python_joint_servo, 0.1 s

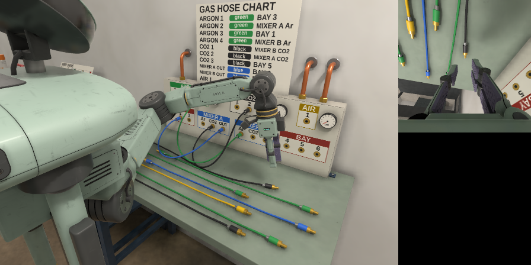R joints -30 105 72 99 -109 -92 0, 680 -236 118, 6 -22 -97, 96 27 0, 30. Torso joints 550. Base. Camera -8 -458 519, 73 55 -41, 60 -80 -1
arm.servo_j([-0.518, 1.835, 1.250, 1.734, -1.897, -1.600, -0.008])
arm.gripper.move(0.030)
torso.move(0.550)
base.move(0.000, 0.000, 0.000)

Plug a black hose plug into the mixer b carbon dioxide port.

arm.servo_j([-0.520, 1.834, 1.251, 1.737, -1.894, -1.598, -0.010])
